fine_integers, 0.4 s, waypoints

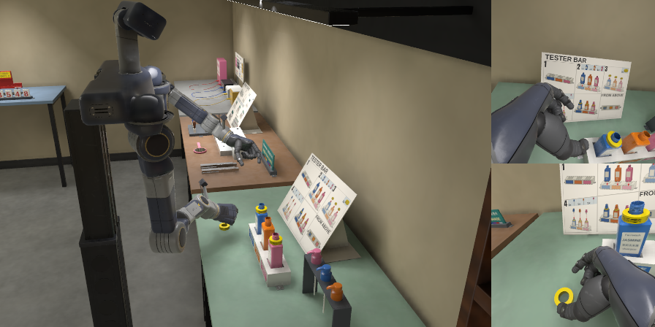R 329 215 927, 1 72 -69, 100 -2 0, 38, tips 15 10 125, 15 82 126, 6 43 74, -10 40 66, -22 40 60. L 443 268 1129, 13 -73 -67, -99 -17 0, 37, tips 15 -11 124, 15 -83 125, 6 -43 74, -10 -41 66, -22 -39 59. Base. Camera 126 -1352 1797, 17 91 -38, 98 -18 -1
32884,21541,92658,-17703,-17294,-7506,3771,1521,1008,12488,1493,8248,12581,633,4311,7385,-980,4042,6596,-2164,3960,5965,44334,26850,112925,18897,-15920,8409,3747,1519,-1062,12402,1462,-8291,12493,636,-4326,7390,-968,-4070,6561,-2169,-3933,5934,0,0,0

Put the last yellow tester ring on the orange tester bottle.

32871,24326,86175,-17545,-17414,-7429,3775,1518,1018,12489,1491,8229,12580,633,4313,7307,-981,4045,6518,-2149,3961,5974,44309,26756,112790,18897,-15919,8414,3750,1520,-1034,12402,1461,-8358,12498,634,-4329,7312,-969,-4070,6529,-2152,-3935,5940,9,3,0
